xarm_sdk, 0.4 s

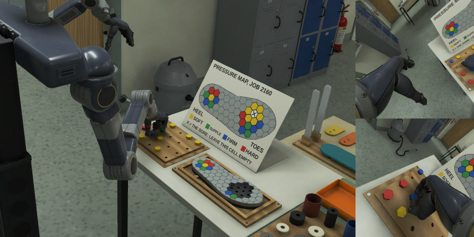R 485 33 869, 0 0 -100, 93 37 0, 8, tips 18 30 107, 18 62 109, 7 44 68, -9 40 60, -21 39 54. L 473 251 1170, 0 0 -100, -100 0 0, 96, tips 15 12 123, 21 -106 124, 4 -106 125, -13 -107 122, -28 -104 102. Base. Camera -508 -1211 1846, 58 65 -49, 76 -64 6
right.set_servo_cartesian([485.0, 33.4, 869.5, -179.9, 0.1, 111.6])
right.set_gripper_position(73)
right.move_thumb(18.1, 29.5, 107.0)
right.move_index(17.7, 61.7, 108.7)
right.move_middle(6.5, 43.9, 68.1)
right.move_ring(-9.4, 39.7, 60.0)
right.move_little(-20.5, 39.1, 54.3)
left.set_servo_cartesian([472.6, 251.1, 1170.3, 179.9, -0.1, -90.0])
left.set_gripper_position(850)
left.move_thumb(15.1, 12.0, 123.1)
left.move_index(21.1, -105.7, 124.2)
left.move_middle(4.0, -106.2, 125.3)
left.move_ring(-12.5, -106.9, 121.5)
left.move_little(-28.1, -104.4, 102.2)
base.move(0.0, 0.0, 0.0)

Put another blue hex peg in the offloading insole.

right.set_servo_cartesian([485.1, 33.6, 885.7, -179.9, 0.1, 111.6])
right.set_gripper_position(0)
right.move_thumb(18.1, 40.4, 101.5)
right.move_index(20.3, 47.7, 101.3)
right.move_middle(6.6, 43.9, 63.7)
right.move_ring(-9.4, 40.7, 57.0)
right.move_little(-21.0, 40.4, 51.3)
left.set_servo_cartesian([472.9, 251.3, 1170.2, 179.9, 0.0, -90.0])
base.move(0.0, -0.1, 0.0)
